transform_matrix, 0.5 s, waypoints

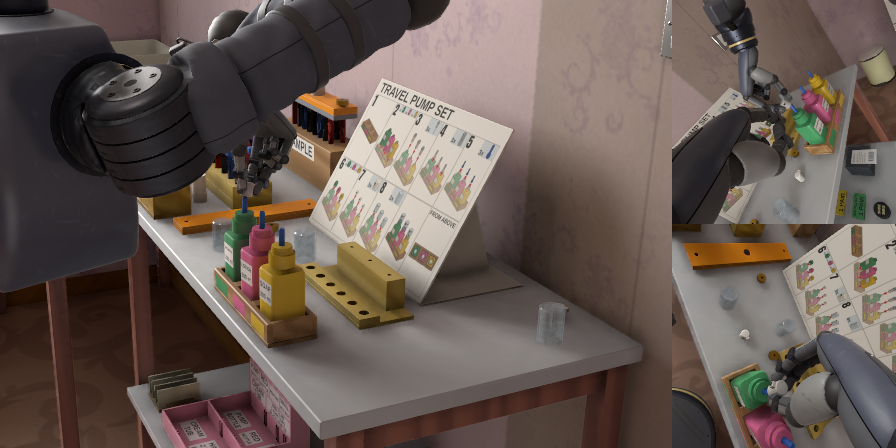R 403 51 988, -27 -9 -96, 91 29 -28, 10, tips 16 33 124, 24 58 125, 6 56 125, -10 43 56, -22 42 51. L 352 236 996, 11 -36 -93, -25 89 -38, 0, tips 33 -78 95, 29 -110 121, 5 -41 64, -10 -38 59, -22 -37 55. Base. Camera -430 -1013 1413, 65 68 -34, 73 -68 1
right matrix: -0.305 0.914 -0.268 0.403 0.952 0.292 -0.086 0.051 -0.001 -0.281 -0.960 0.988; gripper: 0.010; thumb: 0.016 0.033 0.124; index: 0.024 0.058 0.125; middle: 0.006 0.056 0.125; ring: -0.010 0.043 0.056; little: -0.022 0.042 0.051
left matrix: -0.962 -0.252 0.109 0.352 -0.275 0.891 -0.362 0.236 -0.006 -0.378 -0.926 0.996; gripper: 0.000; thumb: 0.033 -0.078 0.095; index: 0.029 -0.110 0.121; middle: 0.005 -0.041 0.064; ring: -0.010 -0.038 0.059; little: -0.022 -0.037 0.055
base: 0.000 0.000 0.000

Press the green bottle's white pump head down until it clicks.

right matrix: -0.304 0.950 -0.064 0.396 0.953 0.304 -0.021 0.049 0.000 -0.067 -0.998 0.986; gripper: 0.000; thumb: 0.017 0.047 0.120; index: 0.023 0.051 0.123; middle: 0.006 0.048 0.121; little: -0.021 0.042 0.051
left little: -0.022 -0.038 0.055
